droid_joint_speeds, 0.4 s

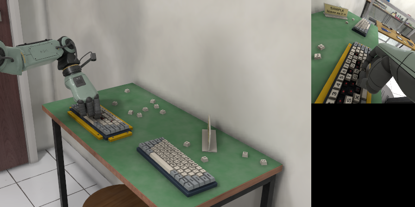R joints -60 3 81 -35 -100 128, 381 255 24, 15 7 -99, 40 -91 0, 4, tips 22 39 129, 25 69 130, 8 54 78, -13 51 68. Torso joints 786. Base. Camera 506 -1042 650, 6 91 -41, 100 -7 1

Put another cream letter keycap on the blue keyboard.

[0.00, -0.01, 0.05, 0.00, -0.04, -0.03, 0.99, 0.002, 0.011, 0.000, 0.000, -0.004, 0.002, 0.000, -0.005, 0.030, 0.000, -0.008, 0.028, 0.000, 0.000, 0.000, 0.000]
